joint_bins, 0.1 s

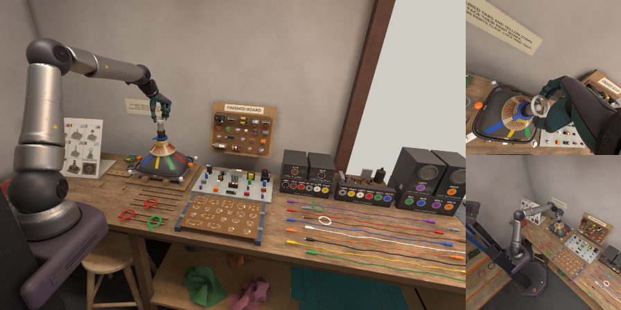R joints -18 37 -29 72 14 43 7, 693 -4 312, -8 2 -100, 96 -26 -8, 45, tips 15 16 124, 24 77 125, 6 76 125, -10 42 56, -22 42 51. Torso joints 684. Base. Camera -330 -552 708, 87 16 -46, 20 -98 3

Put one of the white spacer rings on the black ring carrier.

129 132 129 125 129 131 128 81 128 128 128 128 128 128 128 128 128 128 128 128 128 128 128 128 128 128 128
